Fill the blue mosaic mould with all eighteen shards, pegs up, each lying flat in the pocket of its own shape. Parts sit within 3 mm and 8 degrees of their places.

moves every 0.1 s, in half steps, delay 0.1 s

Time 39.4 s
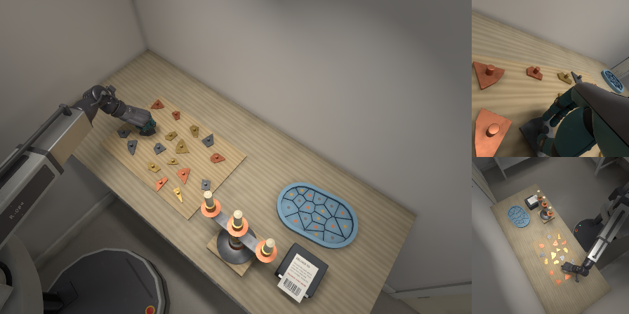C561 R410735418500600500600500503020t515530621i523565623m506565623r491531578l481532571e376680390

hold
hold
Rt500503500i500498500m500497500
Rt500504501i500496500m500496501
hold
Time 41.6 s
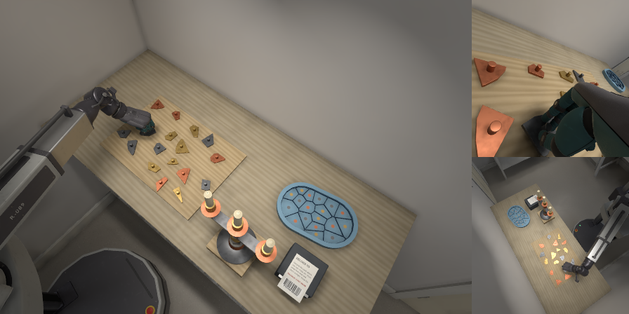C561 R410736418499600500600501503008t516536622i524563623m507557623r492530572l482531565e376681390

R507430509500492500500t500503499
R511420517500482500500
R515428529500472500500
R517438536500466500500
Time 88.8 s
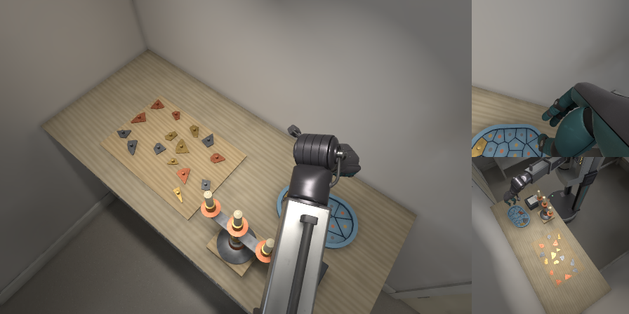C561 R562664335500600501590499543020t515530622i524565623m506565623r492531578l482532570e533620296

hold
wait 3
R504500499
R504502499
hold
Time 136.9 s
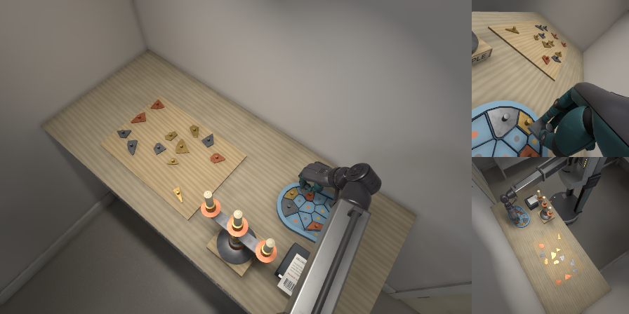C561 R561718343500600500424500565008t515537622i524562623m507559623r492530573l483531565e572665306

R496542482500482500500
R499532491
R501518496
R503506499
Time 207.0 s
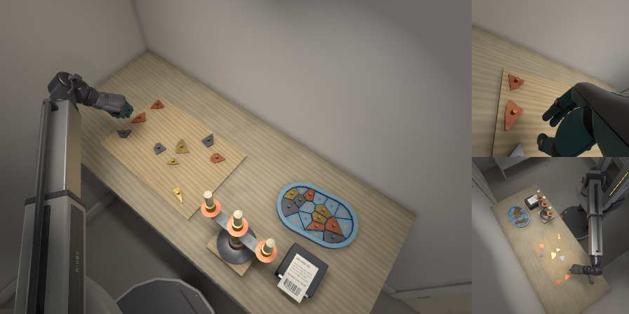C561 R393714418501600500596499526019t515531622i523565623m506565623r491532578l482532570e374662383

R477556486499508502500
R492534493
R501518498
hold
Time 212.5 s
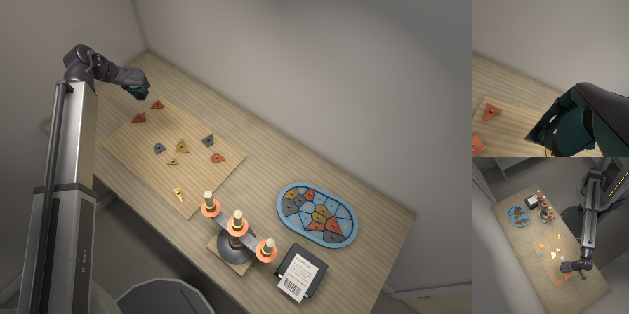C561 R418685423500600500587500550008t515536622i523562622m506557623r492530572l483532565e398640381

R574422490500478500500
R575424486500476500500
R579428481501476498500
R581434480501474498500
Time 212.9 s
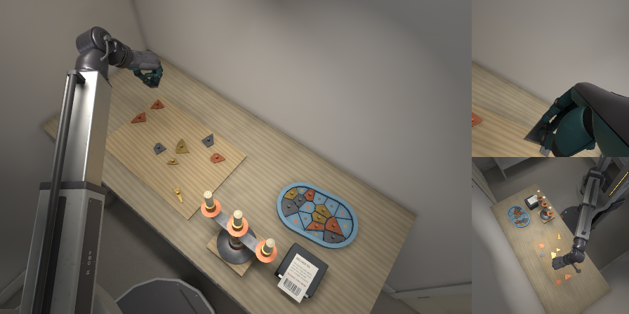C561 R434668421500600500577500564008t515536622i523562622m506557623r492530572l483532565e414625376

R587452476502470501500
R592470473502468501500
R593488471500468500500
R584496472500468500500
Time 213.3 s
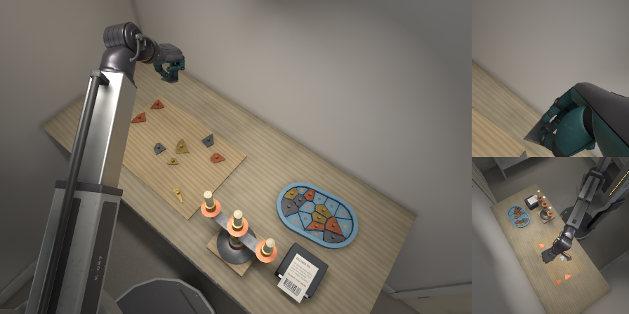C561 R450659416500600500562500578008t515536622i523562622m506557623r492530572l483532565e434616368

R559498476500476500500
R538498484500486500500
R518500491500494500500
hold
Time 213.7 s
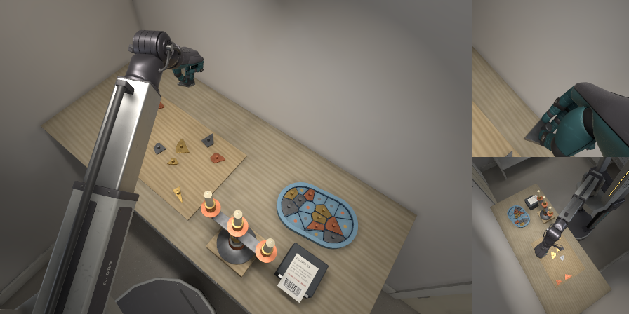C561 R463659412500600500547500588008t515536622i523562622m506557623r492530572l483532565e449615362

hold
hold
B501497500
B503489501
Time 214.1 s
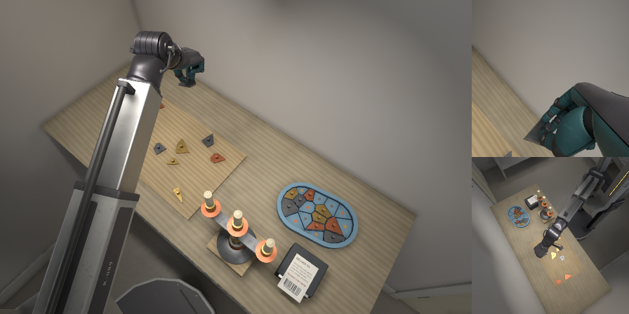C561 R464659411500600500546500589008t515536622i523562622m506557623r492530572l483532565e450616361

B507477502
B511465502
B514455503
B515448504
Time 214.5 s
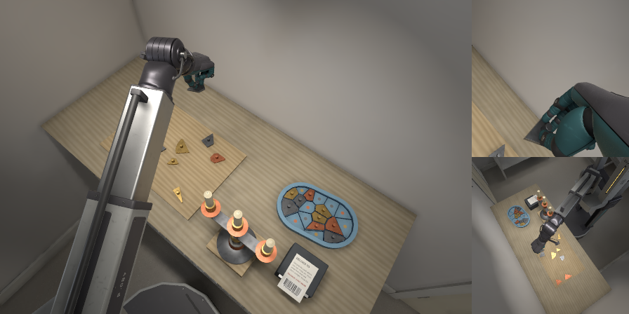C561 R472659406500600500546500589008t515536622i523562622m506557623r492530572l483532565e458615355

B517444504
B518442504
B518442504
B516445504
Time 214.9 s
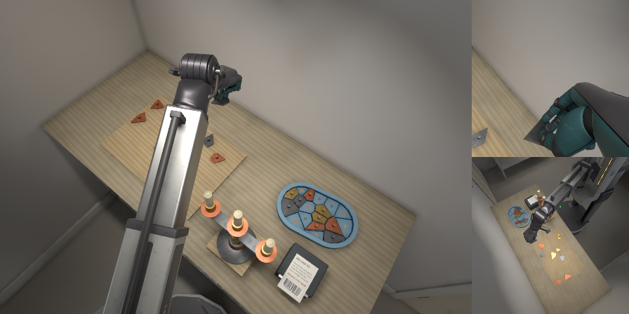C561 R493659391500600500545500590008t515536622i523562622m506557623r492530572l483532565e477616343

B514453504
B512461503
B508472502
B505484501
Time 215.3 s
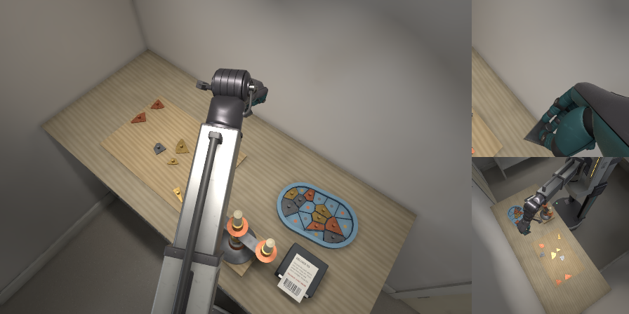C561 R509659381500600500544500590008t515536622i523562622m506557623r492530572l483532565e494616332

hold
hold
hold
hold
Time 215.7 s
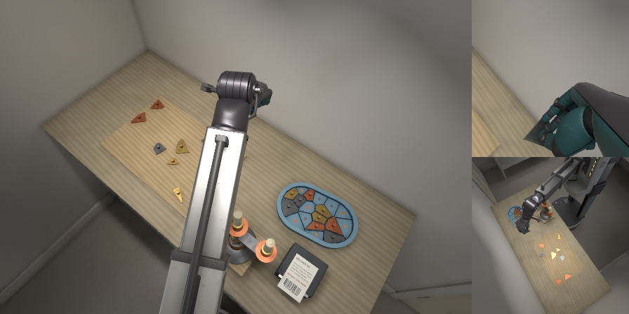C561 R510659380500600500544500590008t515536622i523562622m506557623r492530572l483532565e498616330

hold
R515498493500496500500
R528500487500488500500
R550500473500480500500
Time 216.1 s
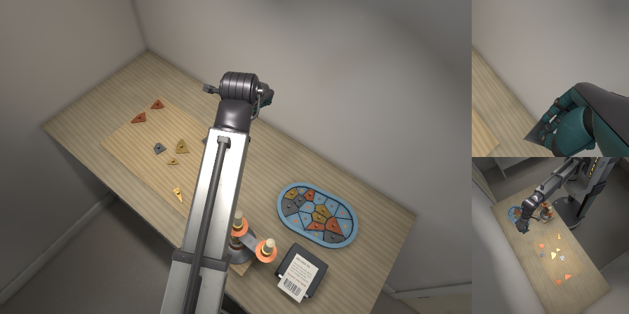C561 R512659379500600500541500591008t515536622i523562622m506557623r492530572l483532565e499616329

R567500460500472500500
R576498448500468500500
R576498440499466502500
R575500433499466502500
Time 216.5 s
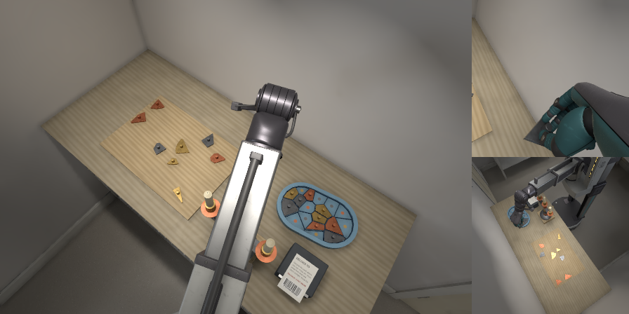C561 R524659372501600500524500597008t515536622i523562622m506557623r492530572l483532565e514616321

R570502427500464500500
R566504421500464500500
R563506418500466500500
R560512415498466499500
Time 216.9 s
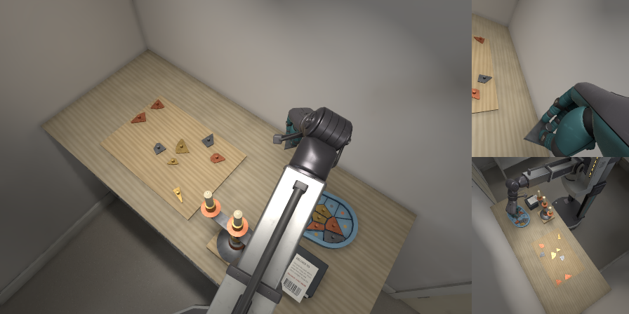C561 R541659354500600501493499600008t515536622i523562622m506557623r492530572l483532565e533617307

R555524416497468501500
R552544425497470501500
R550562437498474499500
R544580454498480499500
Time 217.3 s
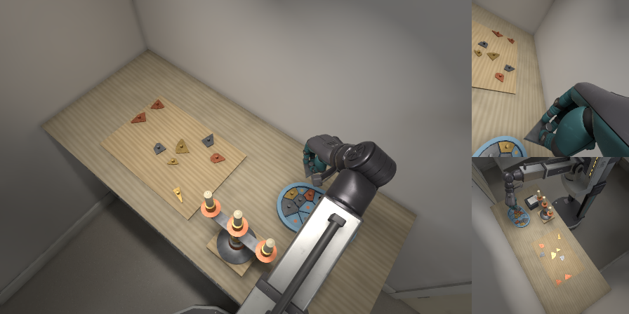C561 R551665338500600501472499596008t515536622i523562622m506557623r492530572l483532565e548622293

R535590468497486501500
R529596478497490501500
R525598483498492499500
R519600483500492500500
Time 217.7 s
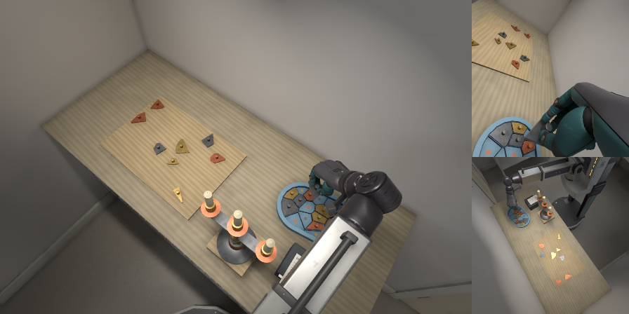C561 R559684330499600500460500592008t515536622i523562622m506557623r492530572l483532565e558638288

R517598483500492500500
R514598479501494498500
R512598479501494498500
R507596481
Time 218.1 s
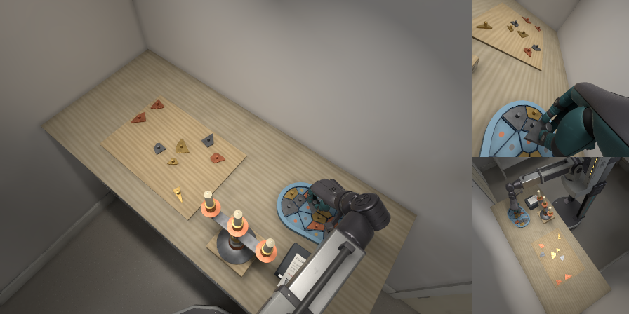C561 R563707327500600501455499589008t515536622i523562622m506557623r492530572l483532565e562657285

R505588485498496499500
R503562491
R501536496
R501518498
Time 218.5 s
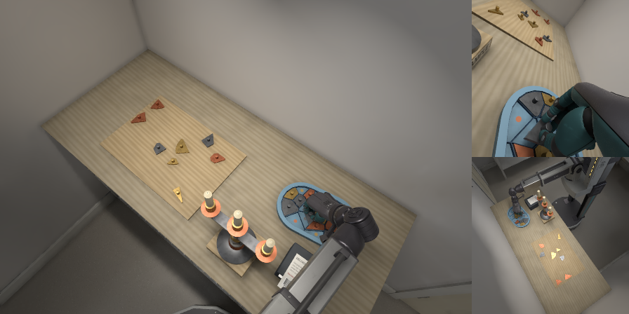C561 R564726323500600500452500588008t515536622i523562622m506557623r492530572l483532565e563672283

R503508499
hold
hold
hold
R500502500
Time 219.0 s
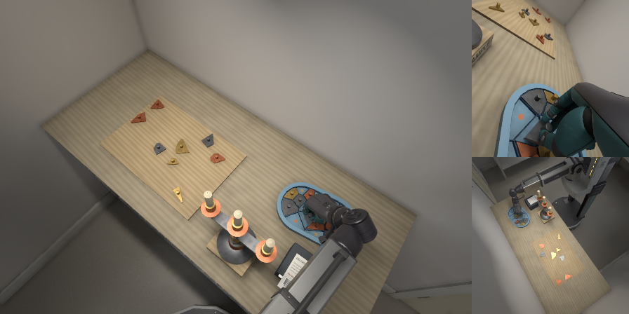C561 R564728323500600500452500588008t515536622i523562622m506557623r492530572l483532565e563674283

R497506501500498500500
R497508503500496500500
R497508501
R500510500500498500500
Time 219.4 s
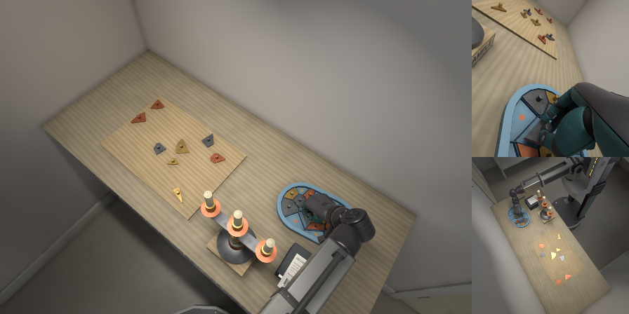C561 R563729324500600500451500587008t515536622i523562622m506557623r492530572l483532565e563675284

R500512500
R500512500
R503510499
R503510499
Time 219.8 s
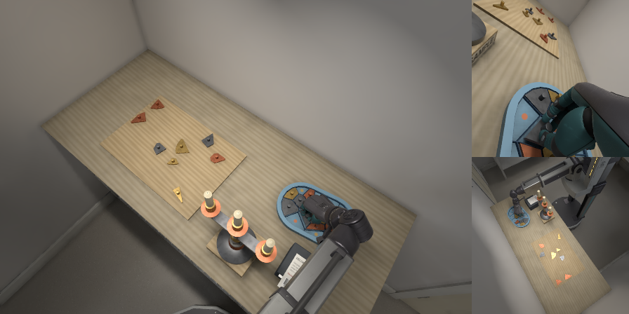C561 R563732324500600500450500587008t515536622i523562622m506557623r492530572l483532565e562677284

R502510501
R502510501
R503510499
R503510499
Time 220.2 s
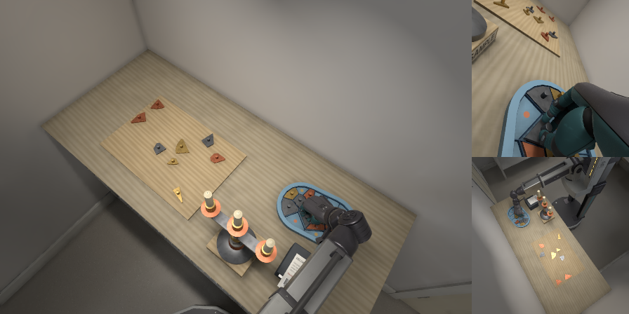C561 R563734324500600500450500587008t515536622i523562622m506557623r492530572l483532565e563679284

hold
hold
Rt500503499m501499499
hold
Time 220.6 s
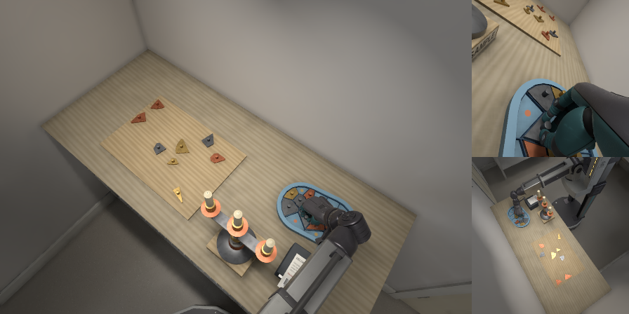C561 R563735324500600500450500587005t515538621i523562622m506554623r492530572l483532565e563680284

hold
hold
R501502498
hold
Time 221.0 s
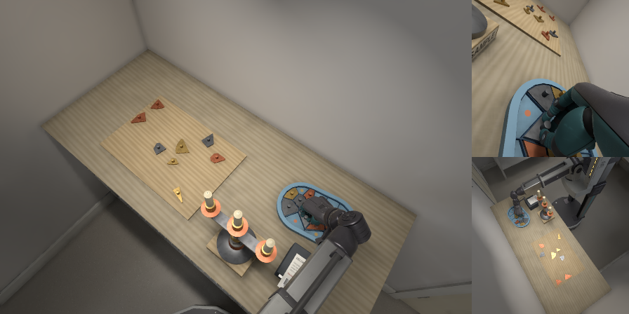C561 R563735324500600500450500587005t515538621i523562622m507555622r492530572l483532565e563680284

hold
R500490500
R500482500
R501486498
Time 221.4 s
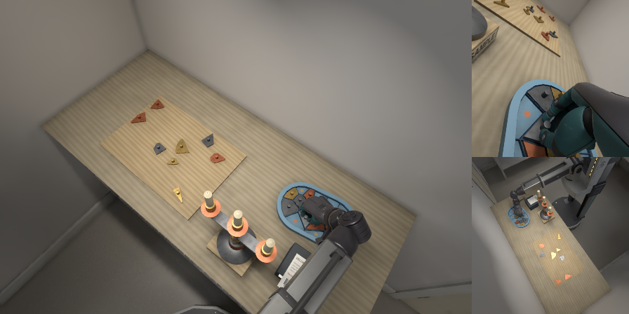C561 R563734324500600500450500587005t515538621i523562622m507555622r492530572l483532565e562680284

R503494499
Ri500499500
hold
R502500501501498503500
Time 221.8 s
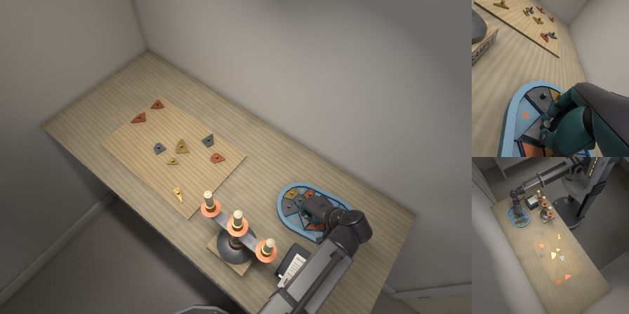C561 R563732324500600500450500587005t515538621i524563623m507554622r492530572l483532565e562678284

R506500500501492509500i500498500
R510500501500486513500
R508504503499488508500
R502510501
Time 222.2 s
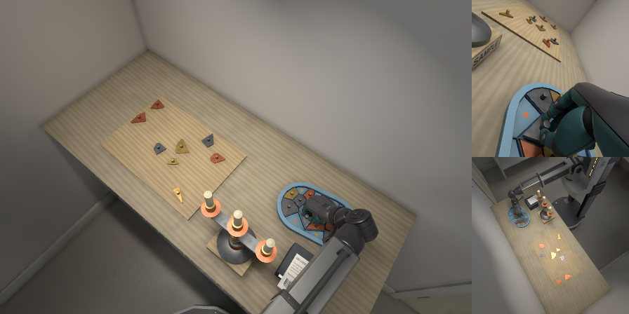C561 R564733324494600500444497583005t515538621i524562623m507554622r492530572l483532565e567679285

R500512500
R502510501
R503506499
hold
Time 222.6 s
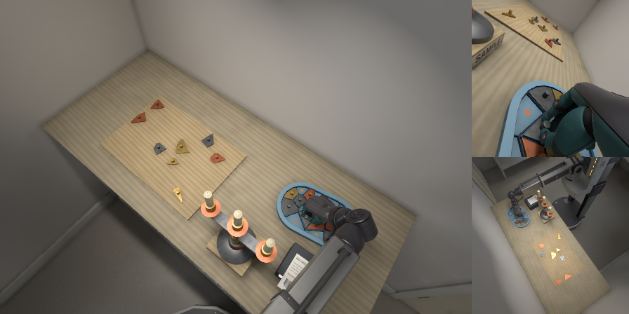C561 R564735324494600500444497583005t515538621i524562623m507554622r492530572l483532565e568681286

hold
Rm500499500
Rt500501500i500499500m500499500r500500499
Rt500499500i500501500m500501500r500499500
Rr499500500
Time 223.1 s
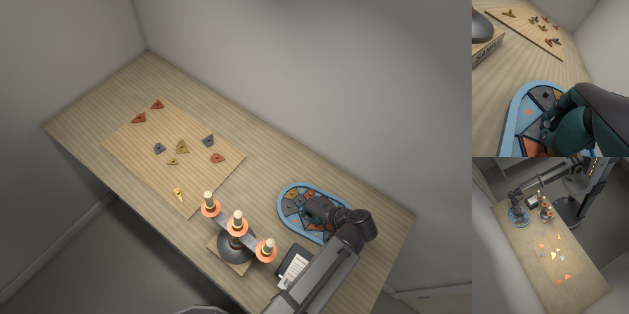C561 R564735324494600500444497583005t515538621i524562623m507554622r492530572l483532565e568682286

Rt500499500i500501500m500502500r500500499
Rt500499500i500502500m500502500r500500499
Rt500497500i500503500m500503500
Rt500494500i500504500m500507500r500500501l500500502
Ri500502500m500508501r500501503l500500503
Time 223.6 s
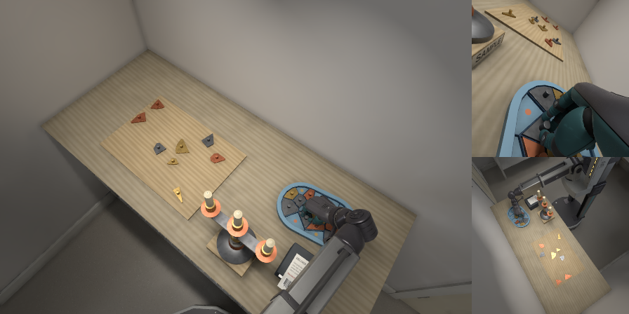C561 R564735324494600500444497583009t515536621i524565623m507557622r492530573l483532565e568682286

Rt500496501l500500504
Ri500498500r499501503l500500504
R500488500500500494500t500498500l500501502
R500470500500502489500t500499500l500501502
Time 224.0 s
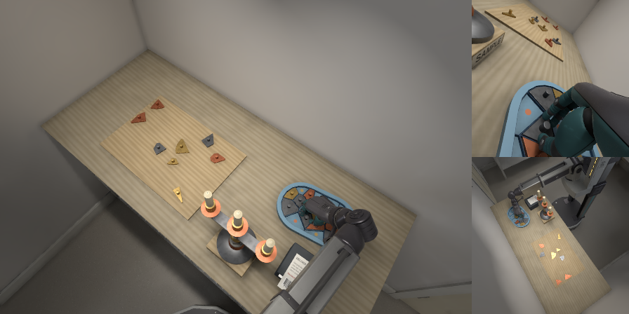C561 R564735324494600500444497583019t515531622i524566623m507564623r492531576l482531568e568682286

R503442503501504492500r500500501l500501502
R508416507501508496500
R512402508500512500500
R514400509499514502500
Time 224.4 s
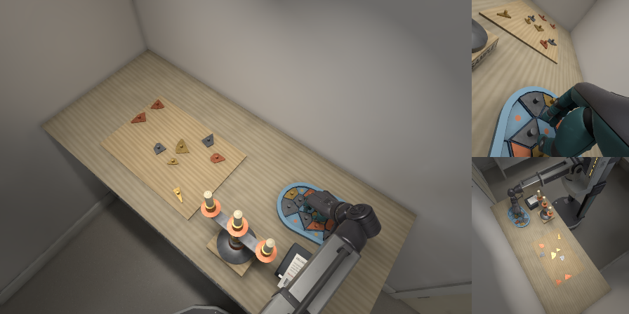C561 R564723325500600500447500585020t515530622i524565623m507564623r491531578l482532570e565670286

R513396507500514500500
R509394503500512500500
R504396501500510500500
R500396500500510500500
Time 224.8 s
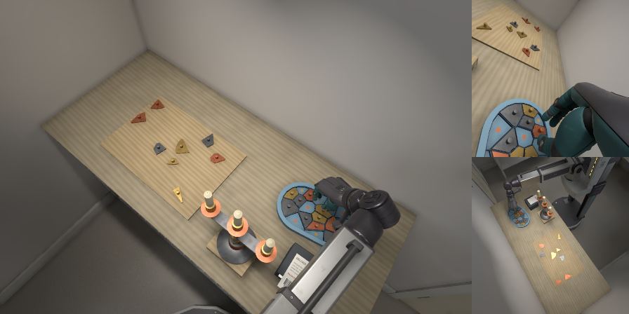C561 R566700326500600500455500589020t515530622i524565623m507564623r491531579l482532570e565651286

R496396501499510502500
R490396505499510502500
R479404522502514501500
R470416543502518501500
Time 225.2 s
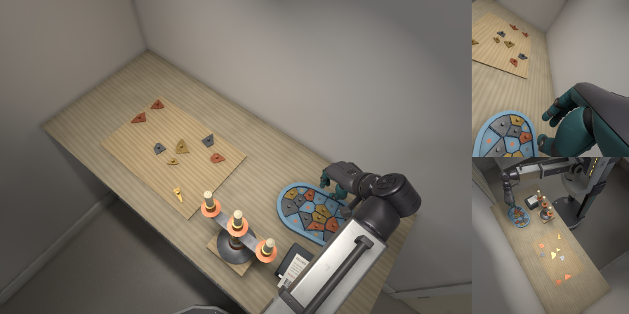C561 R565676327500600499462500593020t515530622i524565623m507564623r491531579l482532570e562631285

R460438564499520502500
R452462581499522502500
R448480588500522500500
R446490587502522501500
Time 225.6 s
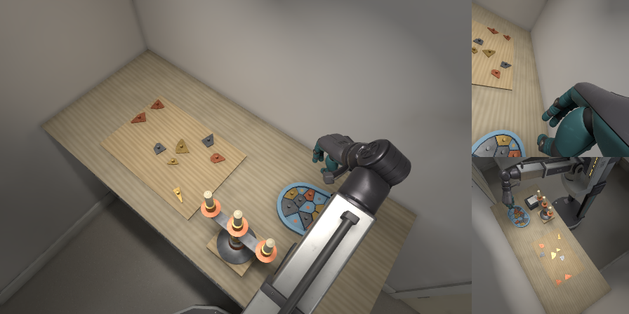C561 R556663340499600499477501597019t515530622i524565623m507564623r491531579l482532570e552619296

R440496585502522501500
R437500582503520499500
R433500580503520499500
R430500577502522501500
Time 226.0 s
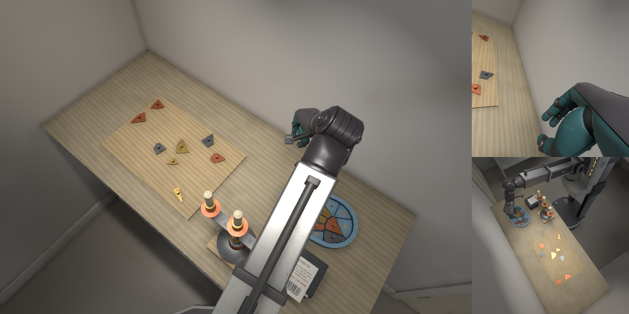C561 R542661359500600499493501600019t515530622i524565623m507564623r491531579l482532570e537618311

R428500572502522501500
R423500568502522501500
R419500562502520501500
R415500559500520500500
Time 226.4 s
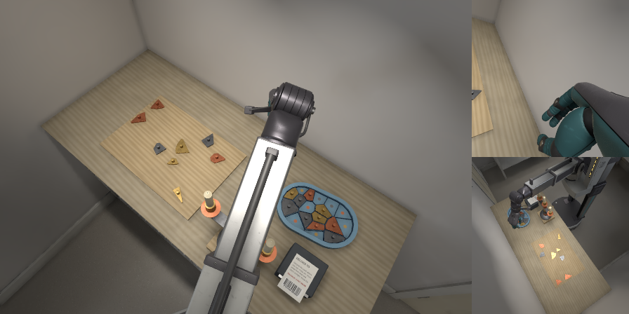C561 R528661374500600499508501600019t515530622i524565623m507564623r491531579l482532570e519618325

R413500554500522500500
R408502550502522501500
R406504543502522501500
R406508539500522500500
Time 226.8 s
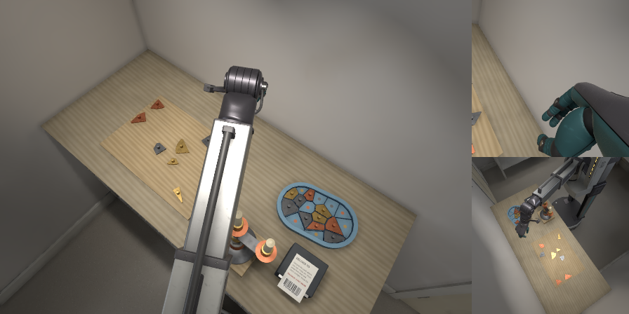C561 R505661388499600500527501596019t515530622i524565623m507564623r491531579l482532570e498618336

R404516536500520500500
R408526533500520500500
R409538529500520500500
R415550525500520500500
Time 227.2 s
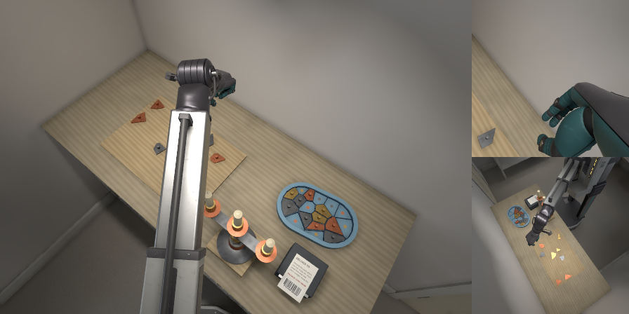C561 R486664395500600500540501592019t515530622i524565623m507564623r491531579l482532570e475621345

R421560521502520501500
R424568516502518501500
R428572511500518500500
R429576509500518500500
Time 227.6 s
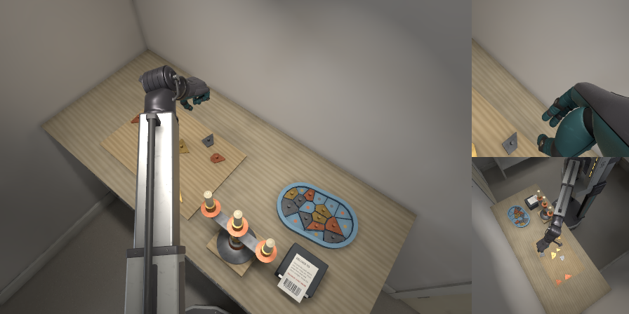C561 R465678400500600500556500583019t515530622i524565623m507564623r491531579l482532570e456632350

R430576505499516502500
R430576499499516502500
R432576493500516500500
R431576491500516500500
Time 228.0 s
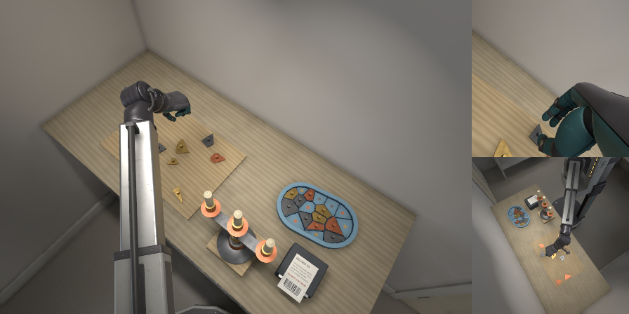C561 R449695401500600500566500575019t515530622i524565623m507564623r491531579l482532570e439646353

R433574487500518500500
R434574483499516502500
R442576484499514502500
R455578484500512500500
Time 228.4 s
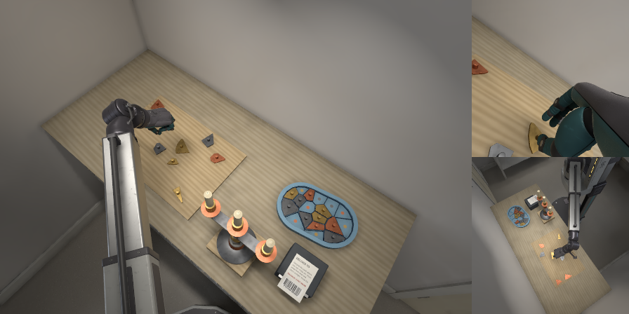C561 R433713398500600500575500566019t515530622i524565623m507564623r491531579l482532570e423661353

R474560489
R491536495499502502500
R498520499
R500508500
